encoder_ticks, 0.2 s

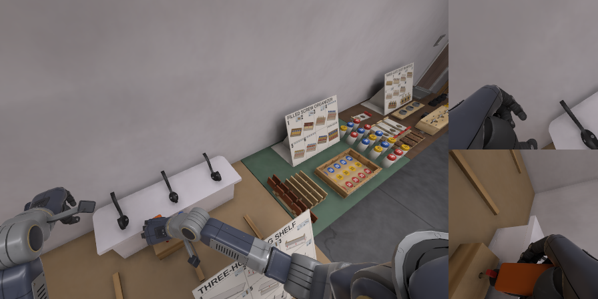R joints 0 19 -54 79 29 -42 -65, 424 154 1018, 54 12 -83, -18 98 3, 34, tips -2 21 122, 22 68 125, 6 72 125, -13 64 121, -25 69 109. L joints 85 16 -67 128 7 -81 11, 438 341 1216, 24 9 -97, -91 -33 -25, 18, tips 15 -23 125, 15 -70 125, 6 -43 74, -10 -40 66, -21 -40 59. Torso joints 844. Base. Camera 113 -14 1707, 69 -14 -71, -20 -98 0
2045,2263,1430,2945,2373,1575,1313,34,-2,21,122,22,68,125,6,72,125,-13,64,121,-25,69,109,3015,2227,1282,3500,2132,1121,2175,18,15,-23,125,15,-70,125,6,-43,74,-10,-40,66,-21,-40,59,844,0,0,2048

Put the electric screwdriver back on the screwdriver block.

2044,2261,1429,2936,2376,1584,1307,20,-1,31,120,22,63,124,6,69,124,-13,64,121,-26,68,109,3016,2226,1282,3500,2132,1121,2174,19,15,-23,124,15,-70,126,6,-43,74,-10,-40,66,-21,-40,59,844,0,0,2048
